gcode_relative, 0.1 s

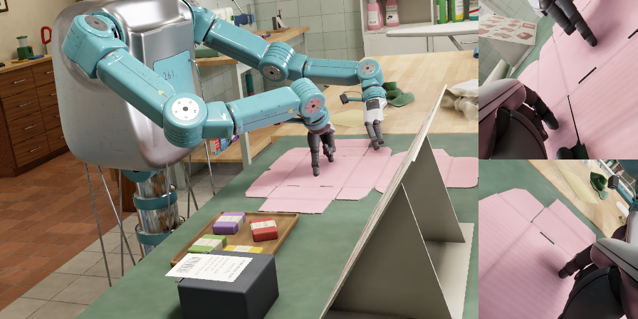R 505 0 15, 1 1 -100, 9 100 1, 63, tips 16 -7 124, 15 97 126, 6 44 73. L 608 158 -1, 15 -11 -98, -18 97 -14, 15, tips 17 -25 106, 17 -67 107, 6 -44 74. Base. Camera 932 -1423 501, -40 87 -29, 92 38 -13

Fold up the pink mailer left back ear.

T1 G91 G1 X0.0 Y0.0 Z0.0 A0.0 B0.0 C0.0 S47.2
T1 M100 (thumb) 0.0 1.4 -0.2
T1 M100 (index) 0.0 -1.2 0.6
T1 M100 (middle) 0.0 0.1 -1.1
T2 G91 G1 X0.0 Y0.0 Z0.0 A0.0 B0.0 C0.0 S14.2
